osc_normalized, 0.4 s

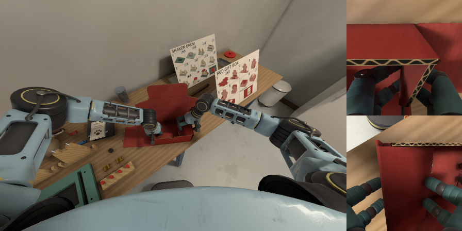R 435 -106 52, -1 31 -95, -3 95 31, 57, tips 19 -37 119, 19 37 119, -19 36 119, -19 -37 119. L 431 77 19, 17 1 -98, -1 100 1, 0, tips 18 5 129, 19 -9 128, -19 -7 128, -19 8 129. Base. Head -5 56. Camera 119 -8 652, 56 -5 -83, -9 -100 0

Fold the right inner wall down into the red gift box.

[0.000, 0.000, 0.000, 0.000, 0.000, 0.000, -0.01, 0.000, 0.000, 0.000, 0.000, 0.000, 0.000, 0.000, 0.000, 0.000, 0.000, 0.000, 0.000, 0.004, -0.002, -0.007, 0.001, 0.100, 0.010, 1.00, 0.000, 0.000, 0.000, 0.000, 0.000, 0.000, 0.000, 0.000, 0.000, 0.000, 0.000, 0.000, 0.000, 0.000, 0.000, 0.000, 0.000]
